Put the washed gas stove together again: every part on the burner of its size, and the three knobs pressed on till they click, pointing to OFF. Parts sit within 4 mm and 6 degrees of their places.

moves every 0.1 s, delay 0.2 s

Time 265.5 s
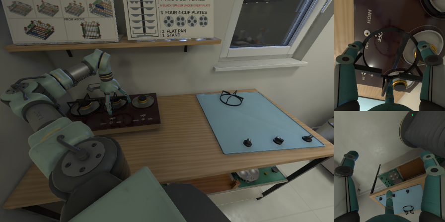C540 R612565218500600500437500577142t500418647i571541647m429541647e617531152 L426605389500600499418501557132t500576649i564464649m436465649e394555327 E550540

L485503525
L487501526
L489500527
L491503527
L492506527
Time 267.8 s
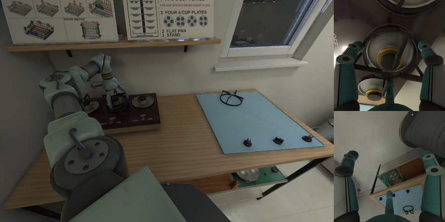C540 R612565218500600500437500577142t500418647i571541647m429541647e617531152 L416614412500600501419500558132t500577649i564465649m436465649e408555341 E550540

L499512498
L500509498
hold
hold
hold
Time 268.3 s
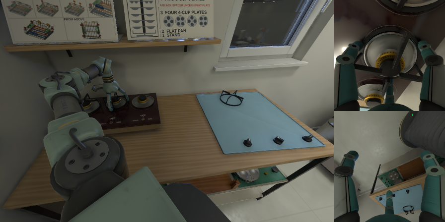C540 R612565218500600500437500577142t500418647i571541647m429541647e617531152 L416619412500600501419499559132t500577648i564465649m436465649e407556341 E550540

hold
L500498499500500500500
hold
hold
hold
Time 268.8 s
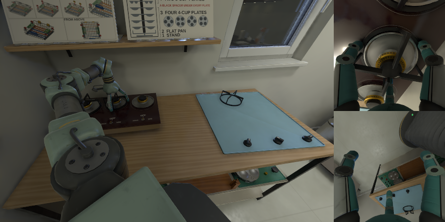C540 R612565218500600500437500577142t500418647i571541647m429541647e617531152 L416619412500600500419500559132t500577648i564465649m436465649e408556342 E550540

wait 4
Lt500477504i467519502m532520502
L500498498500500500500t500489503i484509503m515509503
Lt500501500i501500500m500499500
Lt500501500i502499500m499499500
Lt500502500i503498500m498498500
Lt500502500m498499500
Li501499500m498499500
hold
Lt500500499i502498499m498498499
L499496499t500503497i505496497m495496497
L499491499501500500500t500501498i503497498m497497498
L499484499t500506497i507495496m493495496
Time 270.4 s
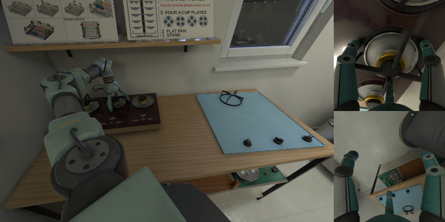C540 R612565218500600500437500577142t500418647i571541647m429541647e617531152 L416619412500600500419500559141t500582648i568463649m432463648e408556342 E550540

L500477499501500499500t500503499i502498499m497498499
L500474499t500506497i506496496m493495496
L500475498t500513491i512493491m488493491
L500479498t500518486i518489487m483490487
L500484498t500515488
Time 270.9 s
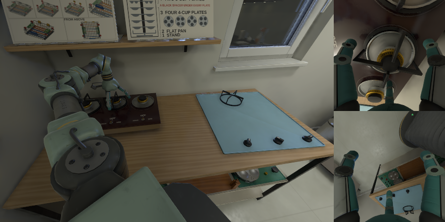C540 R612565218500600500437500577142t500418647i571541647m429541647e617531152 L416614412500600501419500559142t500587644i574458645m425458645e408555341 E550540

hold
L500494499i503498497
hold
hold
hold
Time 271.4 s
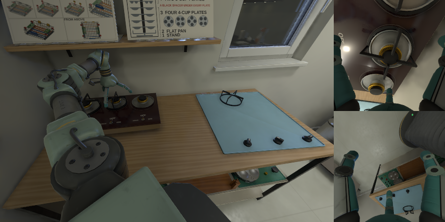C540 R612565218500600500437500577142t500418647i571541647m429541647e617531152 L416609412501600501419500559142t500605630i591447632m409448632e408554341 E550540

hold
L500498498
L500498495
L501498492
L503498485
L504498479500501500500
L506497474500502500500
L506497471
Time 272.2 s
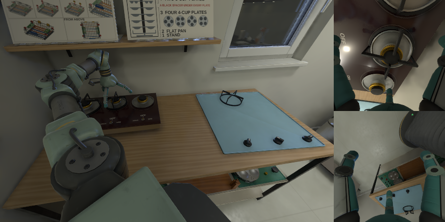C540 R612565218500600500437500577142t500418647i571541647m429541647e617531152 L416609410501600501419500559142t500605630i592447632m409448632e406554340 E550540

L507497471500502500500
L507498471500502500500
L507497471499502500500e485502483
L506495471499502500500
L506492470499502500500
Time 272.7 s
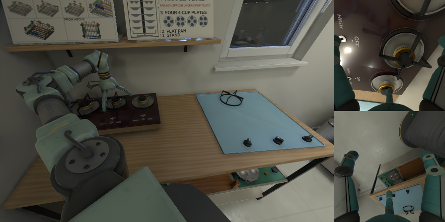C540 R612565218500600500437500577142t500418647i571541647m429541647e617531152 L419608401500600501421500561142t500605630i592447632m409448632e399553333 E550540

L506488469
L508485464500502500500
L509484458
L511486453
L511488452499501499500t500495504i497502501m504502502e483501472
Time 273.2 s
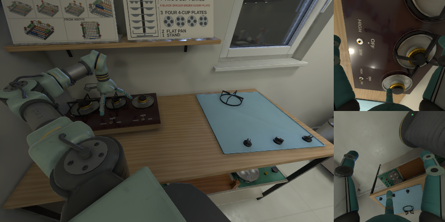C540 R612565218500600500437500577142t500418647i571541647m429541647e617531152 L421606390500600500422500563142t500605630i592447632m409448632e393553325 E550540

L509492460t500494505i491505506m505503503
L506494471i496502502m505503503
Lt500496504i496502503m505503504
Lt500499501m502501501
L500499497500500500500t500496503i491505506m507504505
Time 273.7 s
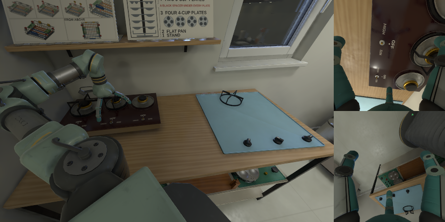C540 R612565218500600500437500577142t500418647i571541647m429541647e617531153 L425602375500600500423500564142t500600634i586450635m413450634e387553316 E550540

L500499498t500497502i498501502m501501502
Lt500493504i492505505m508504505
Lt500499500i501500499m499499499
Li502499499m499499499
Lt500503499 B506497497
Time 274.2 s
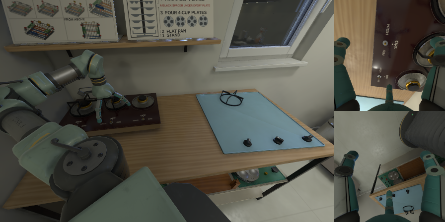C540 R612565218500600500437500577142t500418647i571541647m429541647e617531153 L425602373500600500423500564142t500595638i581453639m418453639e387553315 E550540

B516492492
B528485487
B539478482
B548473477
B555469473
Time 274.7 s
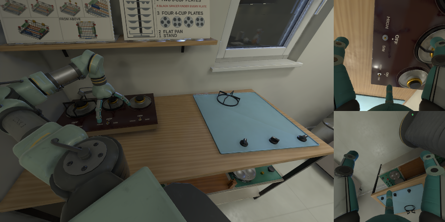C539 R613564218501600500437500577142t500418647i571541647m429541647e620531153 L426602373501600500423501564142t500596638i583452638m417452638e390553315 E551540

B559467472
B560466472
B558467472
B554469473
B549473476
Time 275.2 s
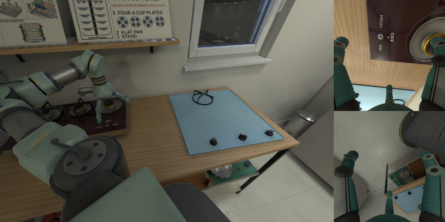C540 R612565218500600500437500577142t500418647i571541647m429541647e617531152 L425602373500600500423500564142t500596638i583452638m417452638e386553315 E550540

B540478481
B530484486
R496498499 B518490492
B508496496
B508498496
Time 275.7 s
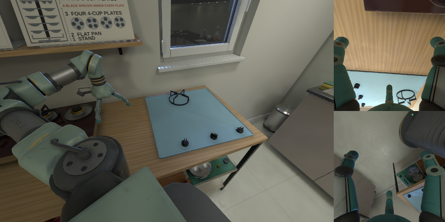C540 R611565217499600500437500577142t500418647i571541647m429541647e615531152 L424602372500600500423500564142t500596638i583452638m417452638e384553314 E550540

B517497492
B529494488
B540491484
B549488480
B556486476
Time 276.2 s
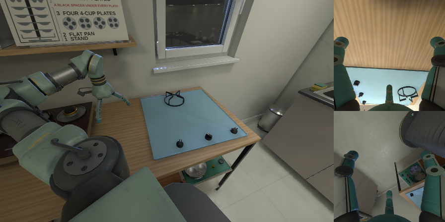C539 R613564218501600500437500577142t500418647i571541647m429541647e620531154 L426602374501600500423501564142t500596638i583452638m417452638e390553317 E551540

B560485475
B561485474
B560486474
B558486475
B554487478
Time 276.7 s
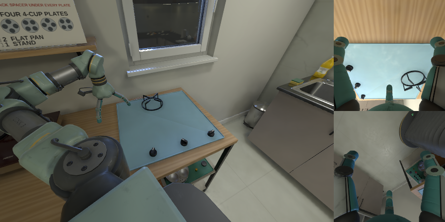C540 R612565218500600500437500577142t500418647i571541647m429541647e617531153 L425602373500600500423500564142t500596638i583452638m417452638e386553315 E550540

B547489481
B538491484
B528494487
B517496492
hold
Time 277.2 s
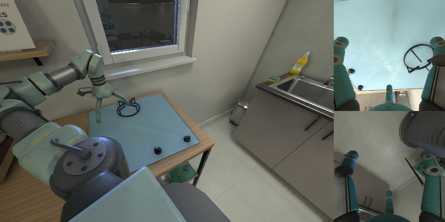C540 R611565217499600500437500577142t500418647i571541647m429541647e615531152 L424602372500600500423500564142t500596638i583452638m417452638e385553314 E550540

hold
hold
hold
hold
hold
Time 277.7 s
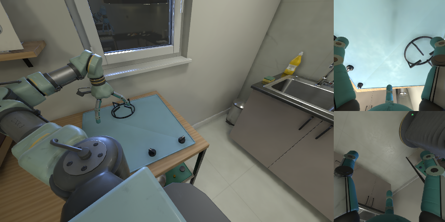C540 R612565217500600500437500577142t500418647i571541647m429541647e617531152 L425602373501600500423501564142t500596638i583452638m417452638e387553314 E550540

hold
hold
hold
R499499498 L499503508
L499508520
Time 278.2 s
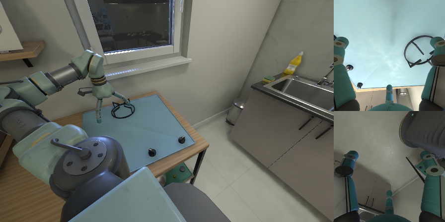C540 R612565218500600500437500577142t500418647i571541647m429541647e617531152 L425602373500600500423500564142t500596638i583452638m417452638e386553315 E550540

L498517541
L497524558
L495530570
L495532574
L494529568
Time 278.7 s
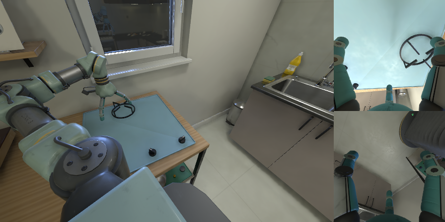C540 R612565218500600500437500577142t500418647i571541647m429541647e617531153 L425606382501600499423501564142t500596638i583452638m417452638e390554321 E550540

L495525559
L496519546502499501500
L497513534
L499508521
L499504512
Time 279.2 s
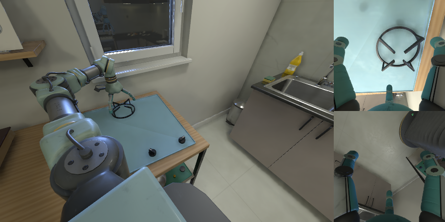C540 R612565218500600500437500577142t500418647i571541647m429541647e617531152 L423617407501600499423501564142t500596638i583452638m417452638e405555339 E550540

hold
hold
hold
hold
L500502499
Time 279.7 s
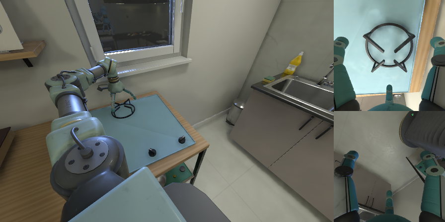C540 R612565218500600500437500577142t500418647i571541647m429541647e617531152 L423620413500600500422500563142t500596638i583452638m417452638e410556344 E550540

L500507499
L500516500499500500500
L500524500
L500530500
L500532499
L500530499
